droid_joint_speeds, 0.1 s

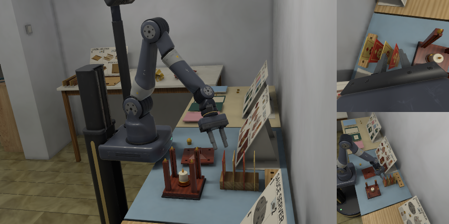R joints 10 26 112 -67 29 -76, 470 -174 176, 36 -51 -78, -83 -56 -1, 34. Torso joints 528. Base. Camera 695 -1394 777, -31 89 -34, 95 30 -10

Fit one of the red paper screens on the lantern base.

[-0.22, 0.20, -0.33, 0.47, 0.60, 0.22, 0.69, 0.000, 0.000, 0.000, 0.00]
